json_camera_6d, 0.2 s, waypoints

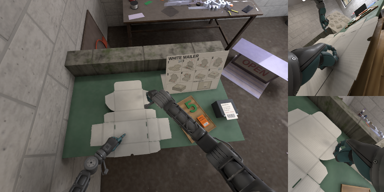R 52 42 816, 5 55 83, -28 -80 54, 0, tips 33 78 94, 28 110 121, 6 40 64, -10 38 59. L -180 312 837, 18 10 98, -54 84 1, 0, tips 33 -78 94, 29 -113 120, 6 -40 64, -10 -38 59. Base. Head -5 66. Camera 1738, 0 -41 -91
{"right": {"position": [0.052, 0.042, 0.816], "rotation": [-0.960, 0.257, -0.115, -0.278, -0.796, 0.538], "gripper": 0.000, "thumb": [0.033, 0.078, 0.094], "index": [0.028, 0.110, 0.121], "middle": [0.006, 0.040, 0.064], "ring": [-0.010, 0.038, 0.059]}, "left": {"position": [-0.180, 0.312, 0.837], "rotation": [0.825, 0.526, -0.207, -0.536, 0.844, 0.008], "gripper": 0.000, "thumb": [0.033, -0.078, 0.094], "index": [0.029, -0.113, 0.120], "middle": [0.006, -0.040, 0.064], "ring": [-0.010, -0.038, 0.059]}, "base": [0.000, 0.000, 0.000], "head": [-0.088, 1.151]}

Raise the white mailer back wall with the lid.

{"right": {"position": [0.038, -0.003, 0.845], "rotation": [-0.989, 0.136, -0.053, -0.142, -0.807, 0.573], "gripper": 0.000, "thumb": [0.033, 0.078, 0.094], "index": [0.028, 0.110, 0.121], "middle": [0.006, 0.040, 0.063], "ring": [-0.010, 0.037, 0.059]}, "left": {"position": [-0.182, 0.320, 0.844], "rotation": [0.824, 0.529, -0.202, -0.543, 0.839, -0.020], "gripper": 0.000, "thumb": [0.033, -0.076, 0.096], "index": [0.028, -0.099, 0.125], "middle": [0.006, -0.040, 0.063], "ring": [-0.010, -0.038, 0.059]}, "base": [0.000, 0.000, 0.000], "head": [-0.089, 1.151]}
